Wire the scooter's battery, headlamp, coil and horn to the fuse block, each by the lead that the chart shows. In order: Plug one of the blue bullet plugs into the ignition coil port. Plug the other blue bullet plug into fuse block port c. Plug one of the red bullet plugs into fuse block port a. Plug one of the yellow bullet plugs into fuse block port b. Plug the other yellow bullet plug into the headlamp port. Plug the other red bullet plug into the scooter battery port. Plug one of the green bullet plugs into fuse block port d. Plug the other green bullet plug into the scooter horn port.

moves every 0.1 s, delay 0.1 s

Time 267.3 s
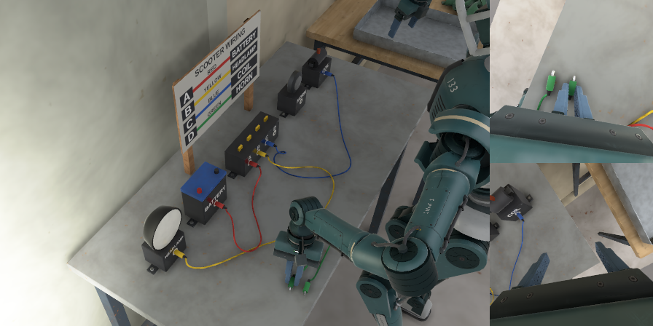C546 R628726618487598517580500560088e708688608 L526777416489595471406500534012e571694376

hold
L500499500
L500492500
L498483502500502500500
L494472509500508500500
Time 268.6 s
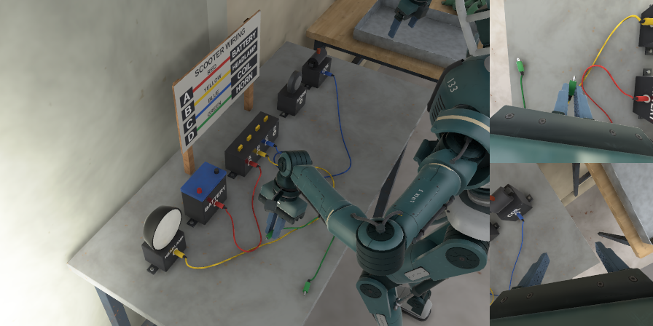C546 R628726618487598517580500560088e708688608 L513757444477595479434500575011e554690390

L500500547501517500500e477493527
L504502546500517500500
L507503547500518500500
L511504546501518500500
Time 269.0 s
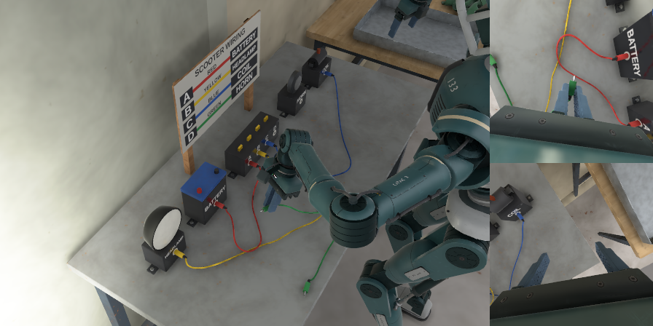C546 R628726618487598517580500560088e708688608 L514758464472595486457501590011e544688403

L513504545501518500500
L514504544500518500500e485497531
L515505545500518500500e486497533
L516505544501518500500e488498535
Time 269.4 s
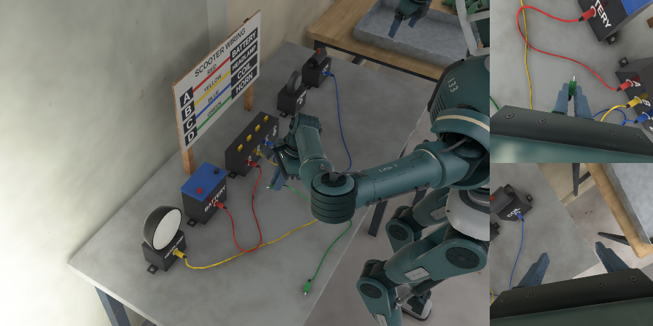C546 R628727618487598517580500560088e708688608 L520760484469595494483500599011e538687417

L517505544501518500500e490501534
L517505544500517500500
L516506544500517499500
L516505544501518499500
